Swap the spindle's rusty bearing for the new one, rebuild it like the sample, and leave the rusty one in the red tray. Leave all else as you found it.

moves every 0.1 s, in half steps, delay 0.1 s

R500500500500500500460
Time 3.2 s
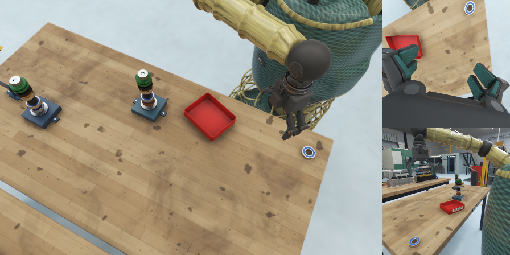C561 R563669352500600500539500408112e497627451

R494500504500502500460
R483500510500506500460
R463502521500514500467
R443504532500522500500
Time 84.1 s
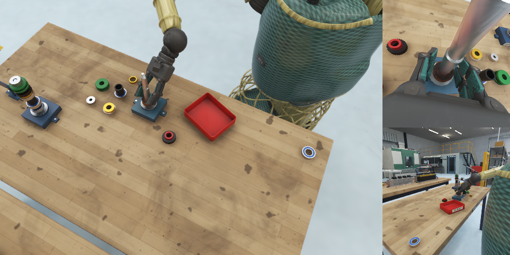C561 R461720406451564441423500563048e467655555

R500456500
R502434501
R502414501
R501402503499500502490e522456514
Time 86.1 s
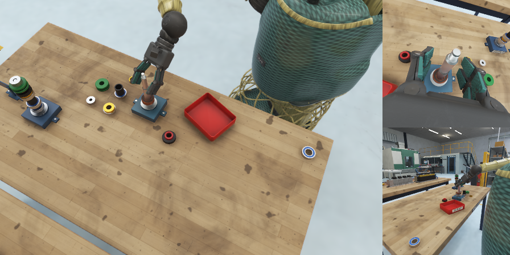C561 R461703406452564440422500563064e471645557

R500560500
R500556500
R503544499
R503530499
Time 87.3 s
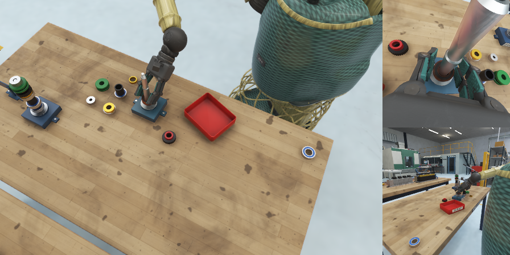C561 R461719406452564440422500563048e467654555

R500490500500500500490
R500482500
R502476501
R502470501
R502472501498500504500
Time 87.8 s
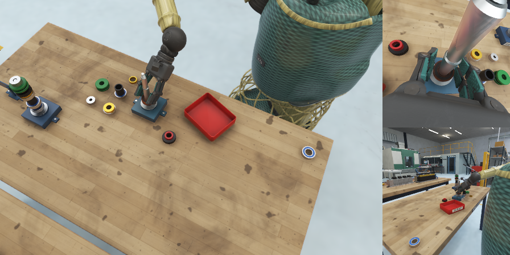C561 R461718406453565441422501563049e467653555

hold
R502478501
hold
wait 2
R504480502498494504500e503502514
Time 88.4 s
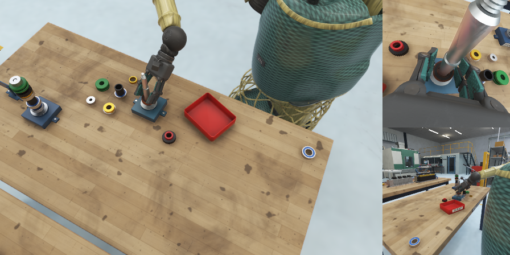C561 R461718406452565441422501563048e468652555

R503480503498486504500
R503482503499476502500
R503482503499470502500
R505482504499466502500
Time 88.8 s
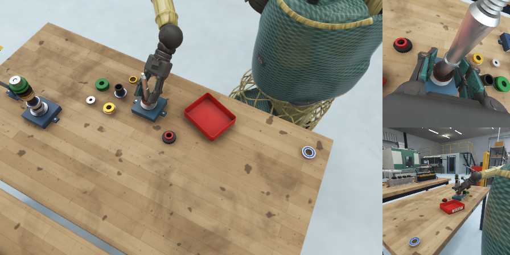C561 R461717406460565435415500553048e468653558

R503480503499466502500
R503480503497470501500
R503480503497476501500
hold
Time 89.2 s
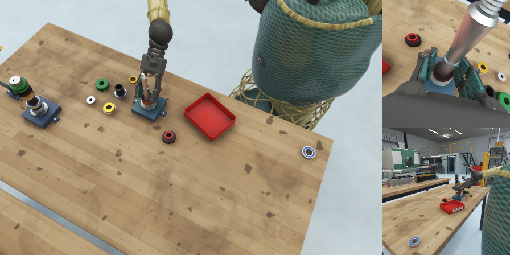C561 R461717406476565427405501531048e470653564

R503480503499496502500
hold
hold
R502492501
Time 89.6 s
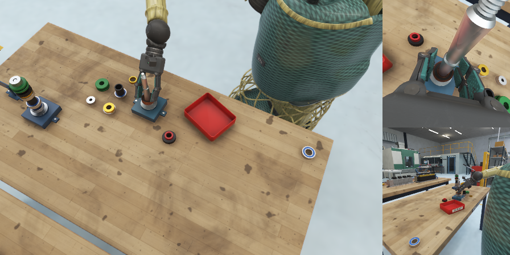C561 R461717406479565427404500528049e471652565

R502498501499500502510
R502500501499500502508
hold
hold
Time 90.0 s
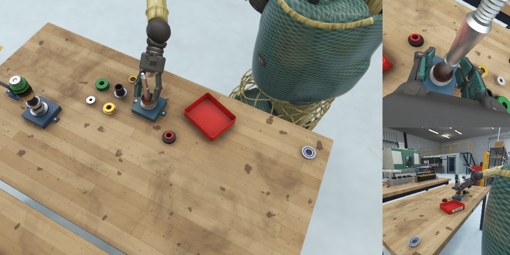C561 R462716406478564426404500528056e471652565

hold
R502506501497500501500
R502510501495500502500
R502512501493500501500
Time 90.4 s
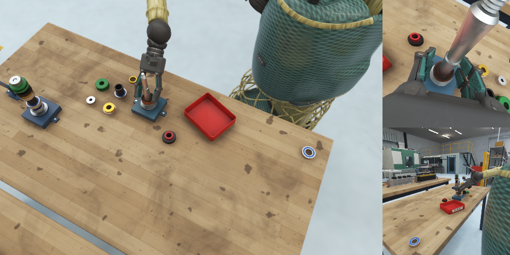C561 R462718406478563425404500528056e471653565

R502510501493500501500
R500506500
R500502500497500501500
hold
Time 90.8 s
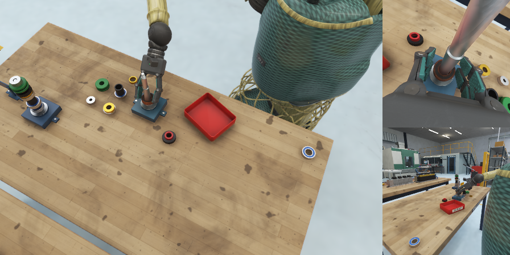C561 R462719406477560423404500528056e470658567

R500498500500500500460
R500498500500500500460
R501500498500500500460
R501500498500500500490
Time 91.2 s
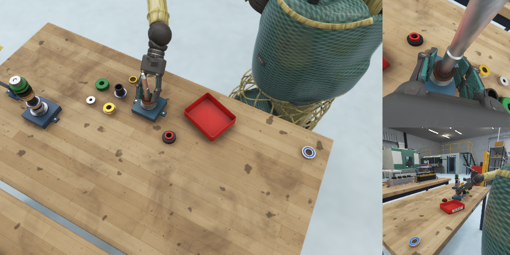C561 R462719406477559423404500528048e470658568

R501500498503500499490
R501500498507500499490
R501498498511500496500
R502478501508500497500
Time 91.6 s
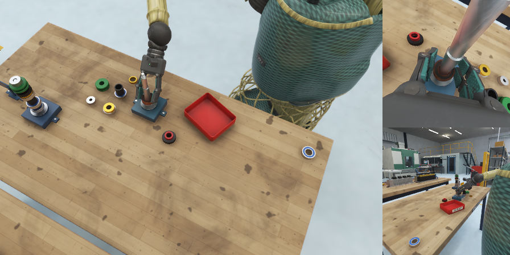C561 R462719406478562425404500528048e470656567

R502458505
R502454505
R504462506499500502500
hold
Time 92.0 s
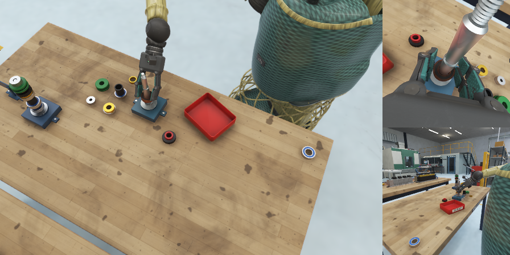C561 R462714406479564426404500528049e472651565

hold
R502486501
R501470498
R501450498e511480505
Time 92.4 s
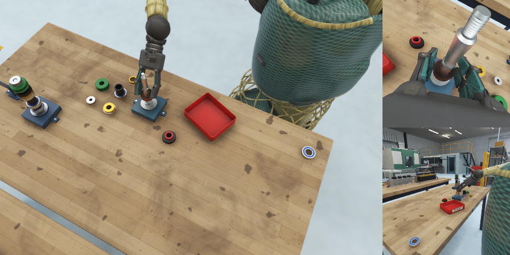C561 R462712406479564426404500528048e472649566

R500440500
R499430502
R500424500
R500414500
